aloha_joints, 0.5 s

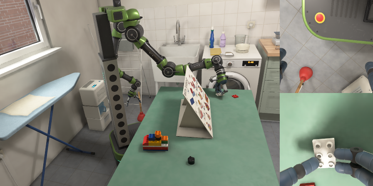R joints 33 34 72 -39 -86 -120, 551 -626 896, -2 -6 -100, 15 99 -7, 21, tips 0 -19 129, 12 19 130, -12 19 130. L joints 0 -29 79 0 -87 0, 103 220 522, 4 0 -100, -100 0 -4, 126, tips 0 75 145, 12 -74 147, -12 -74 147. Torso joints 602. Base. Camera -343 -1733 1627, 23 86 -44, 94 -31 -11
[0.001, -0.511, 1.374, 0.001, -1.522, -0.007, 1.00, 0.000, 0.075, 0.145, 0.012, -0.074, 0.147, -0.012, -0.074, 0.147, 0.584, 0.598, 1.255, -0.685, -1.498, -2.086, 0.17, 0.000, -0.019, 0.129, 0.012, 0.019, 0.130, -0.012, 0.019, 0.130, 0.602, 0.000, 0.000, 0.000]

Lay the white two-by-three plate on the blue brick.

[0.001, -0.512, 1.374, 0.001, -1.522, -0.007, 1.00, 0.000, 0.075, 0.145, 0.012, -0.074, 0.147, -0.012, -0.074, 0.147, 0.695, 0.992, 0.837, -0.751, -1.705, -2.044, 0.05, 0.000, -0.015, 0.127, 0.012, 0.016, 0.129, -0.012, 0.016, 0.129, 0.602, 0.000, 0.000, 0.000]
